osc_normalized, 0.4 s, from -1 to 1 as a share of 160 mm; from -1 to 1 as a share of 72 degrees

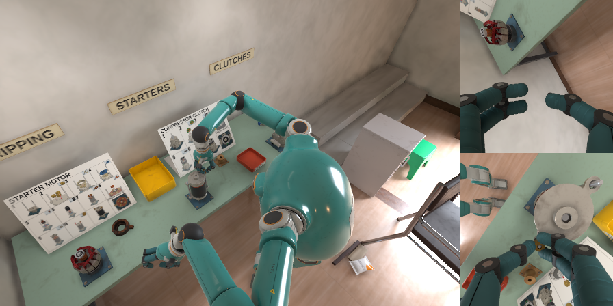R 442 -36 194, 0 -1 -100, 98 20 0, 2, tips 0 -9 145, 12 9 146, -12 10 146. L 425 432 242, 54 27 -79, -76 -25 -60, 20, tips 0 19 130, 12 -18 131, -12 -18 131. Base. Camera 100 606 1087, 22 -65 -73, -95 -32 0

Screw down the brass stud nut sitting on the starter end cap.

[0.004, 0.019, 0.000, 0.002, -0.004, -0.637, 1.00, 0.000, 0.031, -0.016, 0.000, -0.024, -0.009, 0.000, -0.021, -0.008, 0.000, 0.000, 0.000, 0.000, 0.000, 0.000, 0.68, 0.000, 0.000, 0.000, 0.000, 0.000, 0.000, 0.000, 0.000, 0.000, 0.000, 0.000, 0.000]
